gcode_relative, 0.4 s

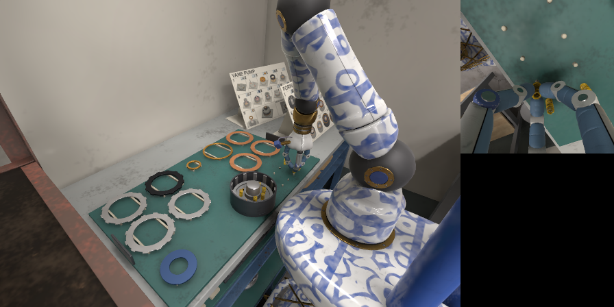R 313 -198 53, 1 0 -100, 54 -84 0, 8, tips 0 -12 146, 10 6 146, -10 6 146. Base. Camera 40 482 562, 55 -63 -54, -76 -65 -1

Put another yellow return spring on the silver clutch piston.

G91 G1 X12.1 Y32.8 Z35.8 A-0.1 B-0.8 C0.0 S0.0
M100 (index) 1.2 0.6 0.7
M100 (middle) -0.5 0.5 1.5
